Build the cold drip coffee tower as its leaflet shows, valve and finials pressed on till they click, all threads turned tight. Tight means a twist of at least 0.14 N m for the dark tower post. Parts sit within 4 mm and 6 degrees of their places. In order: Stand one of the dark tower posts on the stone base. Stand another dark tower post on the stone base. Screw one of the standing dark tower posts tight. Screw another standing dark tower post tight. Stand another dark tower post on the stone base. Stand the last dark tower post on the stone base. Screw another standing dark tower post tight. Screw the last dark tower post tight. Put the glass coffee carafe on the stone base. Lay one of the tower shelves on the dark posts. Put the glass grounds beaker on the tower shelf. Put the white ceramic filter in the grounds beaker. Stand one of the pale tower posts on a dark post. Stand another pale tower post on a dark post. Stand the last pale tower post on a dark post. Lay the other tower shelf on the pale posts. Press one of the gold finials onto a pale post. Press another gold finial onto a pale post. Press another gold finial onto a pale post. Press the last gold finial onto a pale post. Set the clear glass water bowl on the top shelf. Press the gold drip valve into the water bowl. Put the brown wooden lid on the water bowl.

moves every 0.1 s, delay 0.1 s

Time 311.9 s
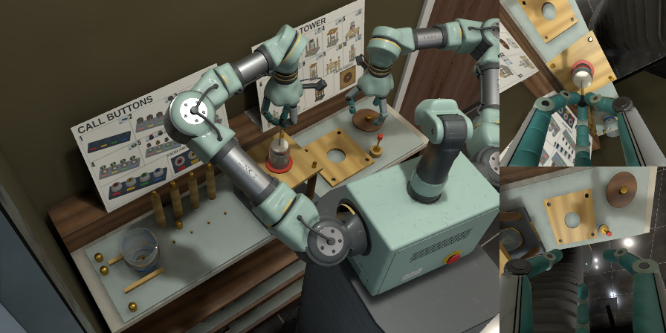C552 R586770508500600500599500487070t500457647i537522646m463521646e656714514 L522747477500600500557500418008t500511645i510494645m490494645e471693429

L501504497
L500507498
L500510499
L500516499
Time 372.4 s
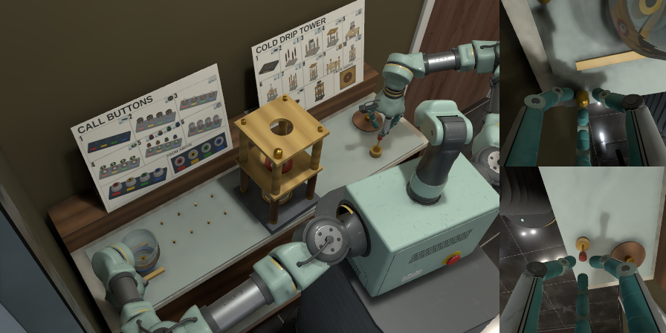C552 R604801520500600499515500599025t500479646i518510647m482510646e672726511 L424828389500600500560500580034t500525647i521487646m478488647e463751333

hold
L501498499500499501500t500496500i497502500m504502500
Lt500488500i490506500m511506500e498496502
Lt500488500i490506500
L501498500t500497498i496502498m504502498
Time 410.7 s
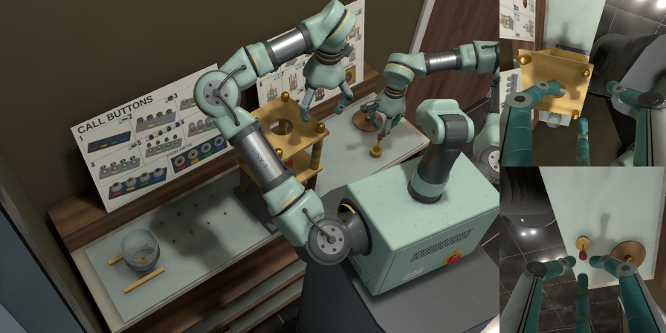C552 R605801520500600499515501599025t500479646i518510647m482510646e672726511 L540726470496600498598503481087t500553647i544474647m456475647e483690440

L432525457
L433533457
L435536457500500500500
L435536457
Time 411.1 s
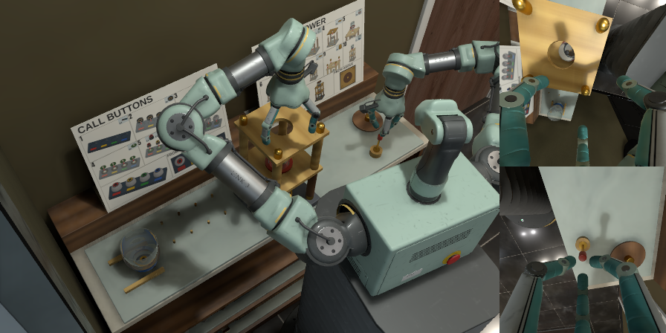C552 R604801520500600499515501599025t500479646i518510647m482510646e672726511 L519730457498600498598502481113t500565647i556468647m444468647e466695421

L434536459
L432537461500500500500
L431537464
L430537468
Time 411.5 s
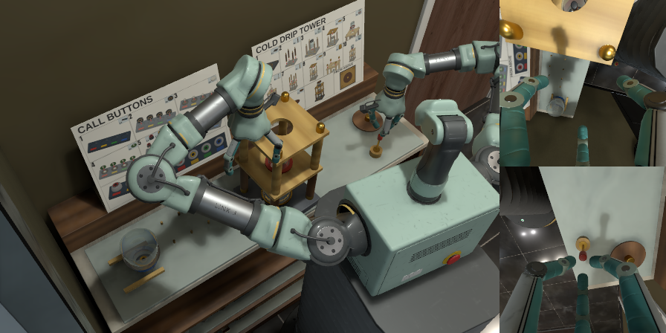C552 R604801520500600499515501599025t500479646i518510647m482510646e672726511 L498742444498600499598502481114t500565647i556468647m444467647e452707398

L428536472500500500500
L427536475501500500500
L426536477
L426536478
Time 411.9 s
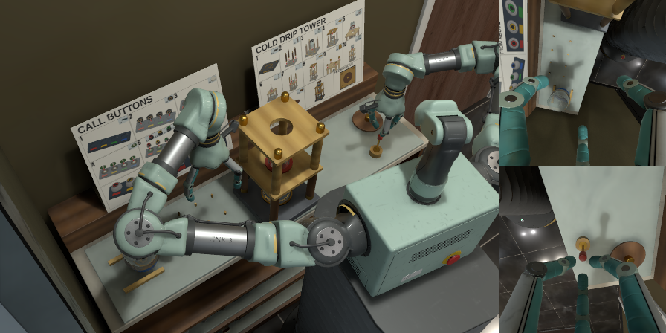C552 R604801520500600499515501599025t500479646i518510647m482510646e672726511 L474754435499600499598501481114t500565647i556468647m444467647e448719375

L425536479500500500500
L426537480
L428542481
L433548482
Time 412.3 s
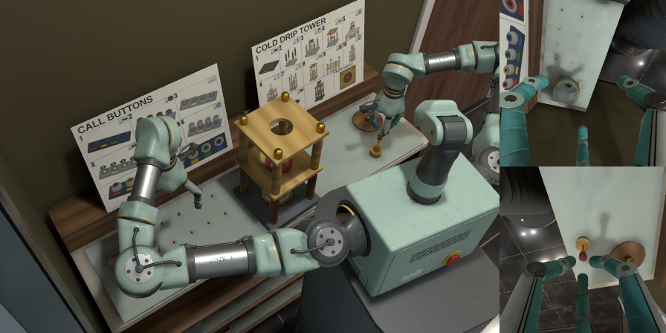C552 R604801520500600499515500599025t500479646i518510647m482510646e672726511 L451766428501600500598499481114t500565647i556468647m444467647e449729362

L444557485
L456563488
L472561492501500501500
L484552495
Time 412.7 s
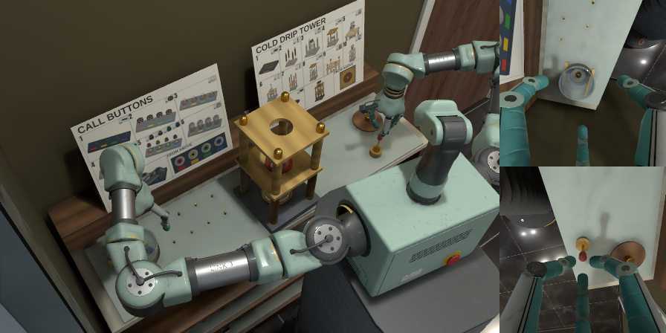C552 R604801520500600499515500599025t500479646i518510647m482510646e672726511 L431784423501600499598499481114t500565647i556468647m444467647e450735357

L493533498
L498516500
hold
hold
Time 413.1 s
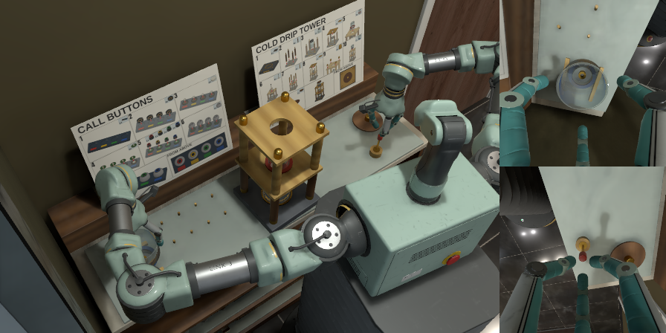C552 R604801520500600499515500599025t500479646i518510647m482510646e672726511 L427798422500600500598499481114t500565647i556468647m444467647e450737356

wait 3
L502498500
L504498501
hold
hold
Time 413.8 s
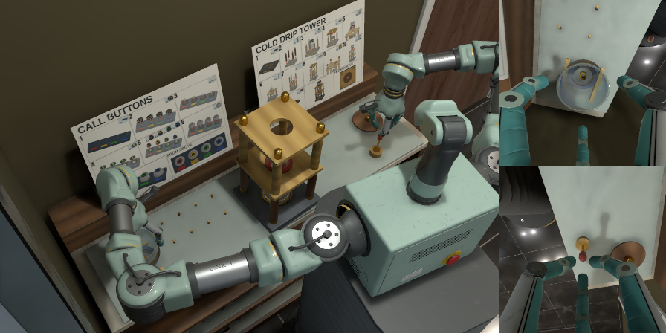C552 R604801520500600499515500599025t500479646i518510647m482510646e672726511 L427798422500600500598500481114t500565647i556468647m444467647e450737356

hold
hold
L501508499
L501519499
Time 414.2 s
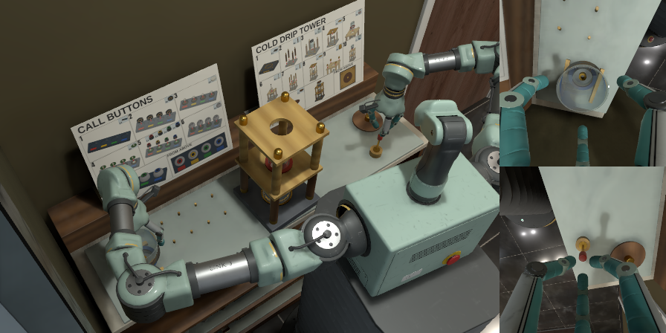C552 R604801520500600499515500599025t500479646i518510647m482510646e672726511 L427798423500600500598500481114t500565647i556468647m444467647e450737356

L501528499
L501529500
L502520500
hold
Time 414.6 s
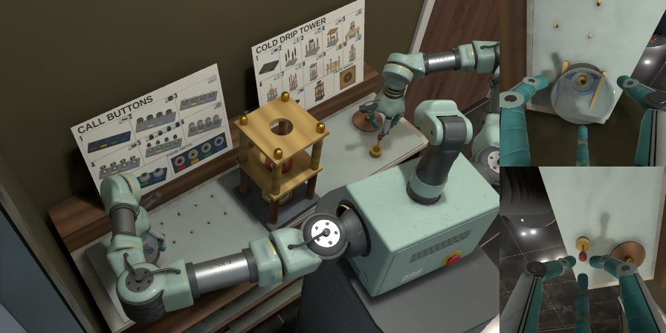C552 R604801520500600499515500599025t500479646i518510647m482510646e672726511 L427807423500600500598500481114t500565647i556468647m444467647e450737356

L502503499
hold
L501499499
hold
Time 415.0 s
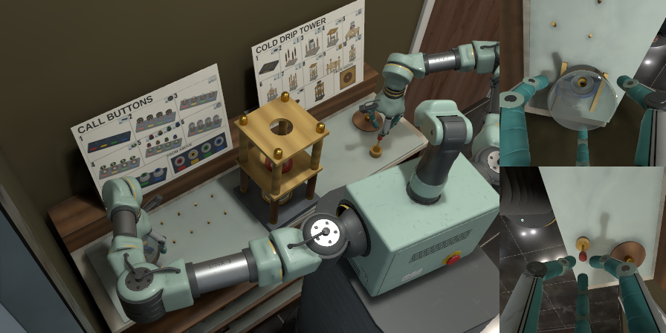C552 R604801520500600499515500599025t500479646i518510647m482510646e672726511 L428809423500600500598500481114t500565647i556468647m444467647e450738357

Lt500490500i493504500m507504500
Lt500487500i489506500m510506500
Lt500489500i489506500m510506500
Li496502500m504502500
Lt500502500i493504500m507504500
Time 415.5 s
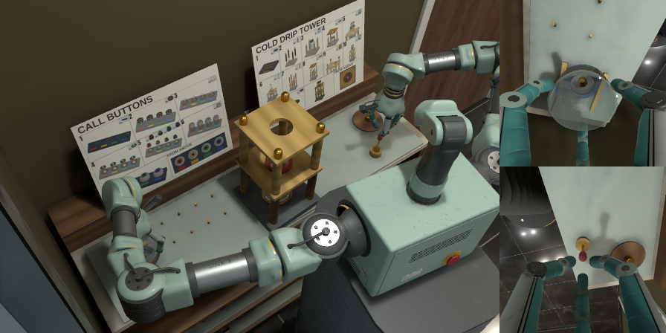C552 R604801520500600499515500599025t500479646i518510647m482510646e672726511 L427809423500600500598500481096t500555647i549472647m451472647e450738357

Lt500488500i476514497m523514497
Lt500474497i461522490m538522490
Lt500468495i458523487m541523487
R501501499 L502496499t500470495i461522488m539520488
R502508499 L502484499t500472496i463521490m537519490
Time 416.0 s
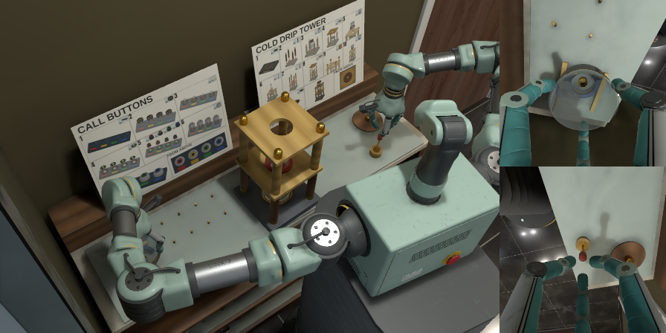C552 R604801520500600499515500599025t500479646i518510647m482510646e672726511 L427808423500600500598500481092t500556647i547474647m453475647e450738357

R502517499 L501468499t500475497i465520491m534518491
R502523499 L501447500t500477497i467519492m532517492
R502524500501501501500 L502431501t500478498i469518493m531517493
R502517500 L504421502m530516493
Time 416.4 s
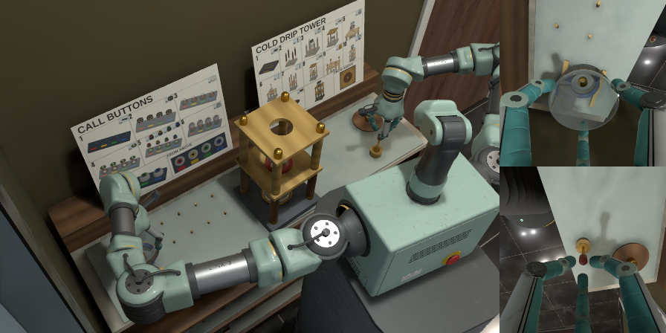C552 R604806520500600499515501599025t500479646i518510647m482510646e672729511 L427801423500600500598500481092t500555647i547474647m453474647e450737356

L507417503i470518493
L515418507
R501500499 L525421513e496474523
L537428520e496468526
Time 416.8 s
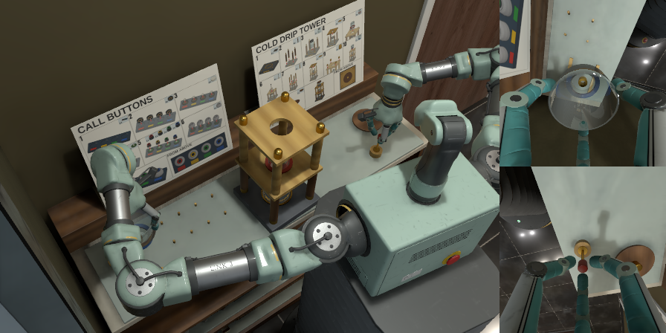C552 R604810520500600500516500599025t500479646i518510647m482510646e672731512 L429777424500600500598500481092t500556647i547474647m453474647e450734358

L546435526e497462530
L555444530e500457531
L560451533e501458536
L563456534e503459539
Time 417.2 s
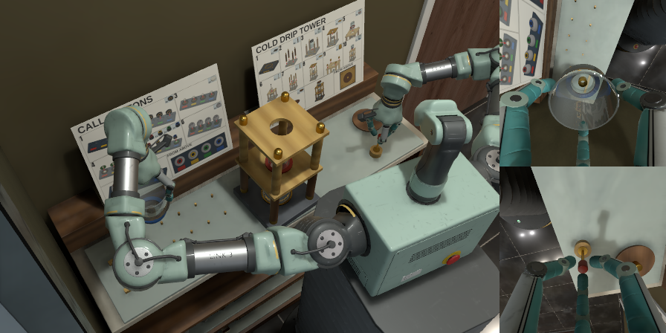C552 R604810520500600500516500599025t500479646i518510647m482510646e672731512 L442756431500600500598500481092t500556647i547474647m454474647e449723366

L564458535t500478498m529516494
L564459535
L564459535
L565460535
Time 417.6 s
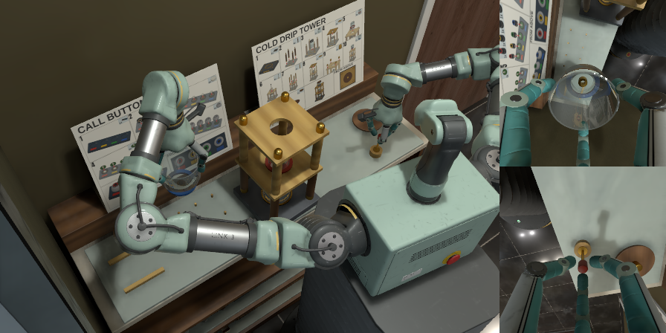C552 R604810520500600500516500599025t500479646i518510647m482510646e672731512 L461742442500600500598500481092t500556647i547474647m453474647e450711378

L565460536
L565460536
L564459536i471519493
L564459535
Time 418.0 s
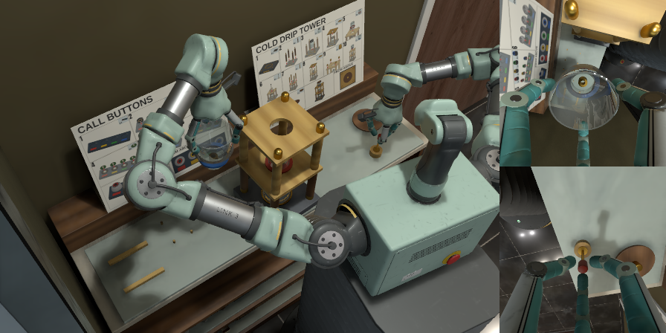C552 R604810520500600500516500599025t500479646i518510647m482510646e672731512 L481730454500600500598500481092t500556647i547474647m453474647e455699395

L564460535
L565462535e543464552
L566468536t500477497m529517493
L562489534
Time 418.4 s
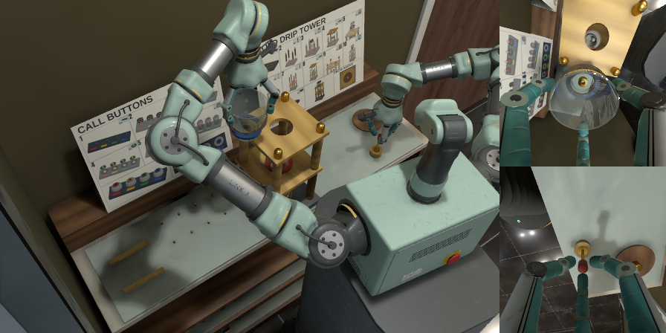C552 R604810520500600500516500599025t500479646i518510647m482510646e672731512 L502718466500600500598500481092t500556647i547475647m454474647e466688413

L555511530
L538529521
L521535511
L508527503t500477497m528517494
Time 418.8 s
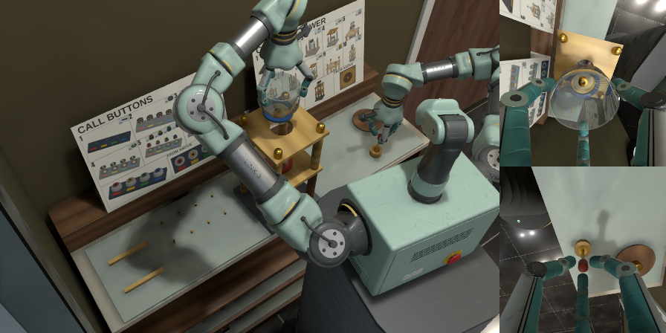C552 R605810520499600500516500599025t500479646i518510647m482510646e672731512 L520718476499600500598501481092t500556647i548475647m454475647e476685428

hold
hold
hold
hold
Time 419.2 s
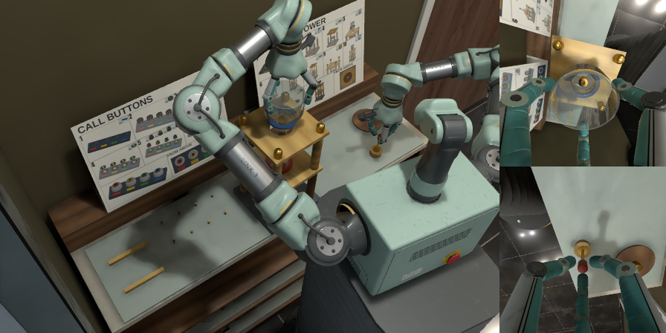C552 R604810520500600500516500599025t500479646i518510647m482510646e672731512 L522725477500600500598500481092t500556647i548475647m454475647e475690431

Lt500478498i471518494m527516494
Li472518494
hold
L498499497
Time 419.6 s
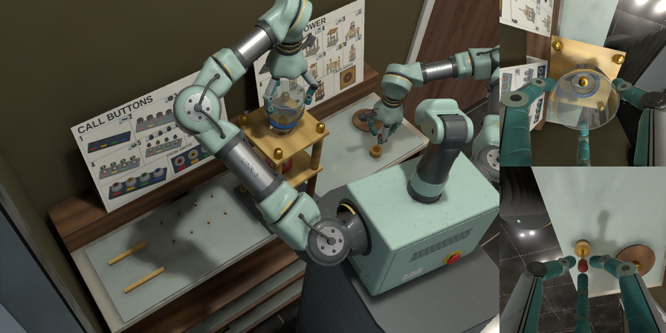C552 R604810520500600500516500599025t500479646i518510647m482510646e672731512 L522725477500600500598500481092t500556647i548475647m454475647e475690431

hold
hold
hold
hold
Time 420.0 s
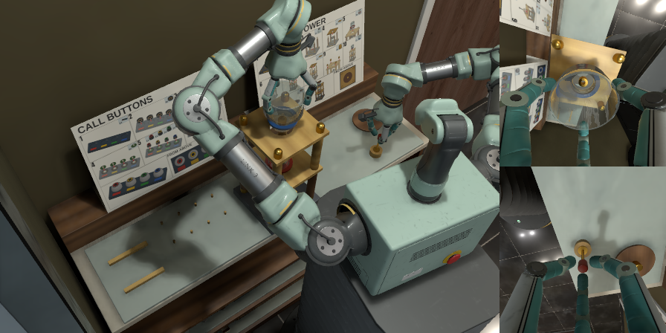C552 R604810520500600500516500599025t500479646i518510647m482510646e672731512 L522725477500600500598500481092t500556647i548475647m454475647e475690431

Rt500505500i496497500m504498500 L499499499500500499500
R500499499500499500500 L497500498m527517495
Rt500505500i495497500m504498500 L497502498500500498500
Rt500505500i496498500m504498500 L498504498
Rt500504498i494497497m505497497 L500507498
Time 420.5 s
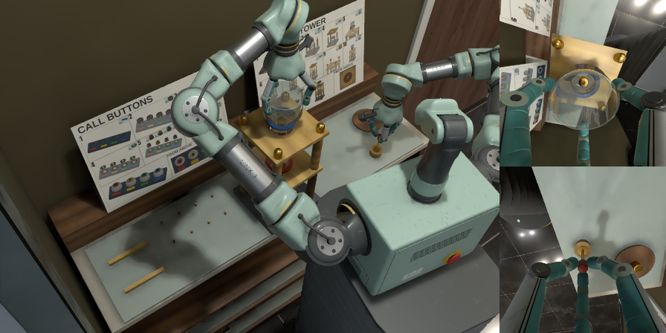C552 R604810520500600500515500599015t500484647i514508647m486508646e672731512 L521726477501600500598499481092t500557647i548475647m454475647e474691431

Rt500511494i485491491m514492492 L500509499
Rt500512494i484490490m515491491 L500511499i471519494m527518494
Rt500512494i484490490m515492491 L500512499
Rm514492492 L500512498
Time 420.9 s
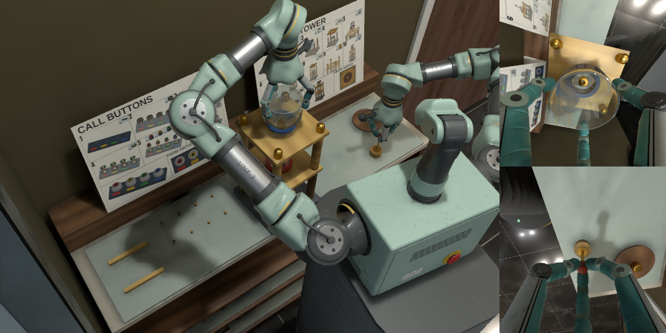C552 R604810520500600500515500599010t500487646i511507646m489507645e672731512 L521729477502600500598498481092t500557647i547475647m454475647e473694431

Rt500511494i485491490 L500510498
Ri486491491m513492492 L500506498
Lt500476497i472519493
hold
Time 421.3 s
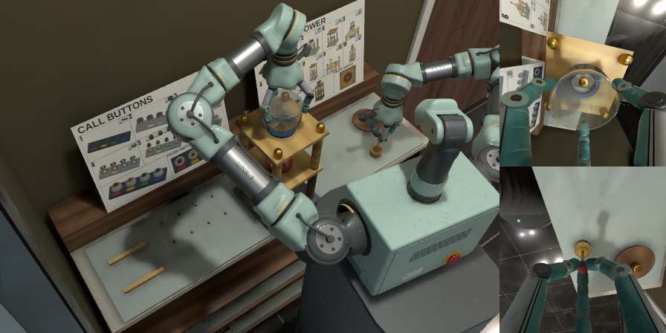C552 R604810520500600500515500599010t500487646i511507646m489507645e672731512 L521733477502600500598498481092t500557647i547476647m453476647e471696432

hold
R500484499 L500501499t500488500i485510499m514509499
R500467499 Lt500500501i500500501m500500501
R500445499 Lt500501500i501499500m499499500
R500430499 Lt500502500i502499500m498499500
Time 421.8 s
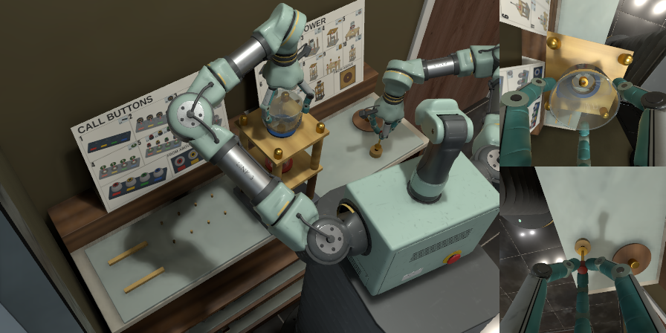C552 R604805520499600500515500599010t500487646i511507646m489507645e672729511 L521733477502600500598498481095t500559647i549475647m452475647e471696432

R500421499 Lt500503500i503499500m497499500
R500416498t500512494i485490490m514492492 L500497498t500507500i507495500m492495500
R500415498t500514493i483488488m517491490 L500485498i507494500m492494500
R500414498t500515491i481487486m519490488 L499471497t500503499m495495499
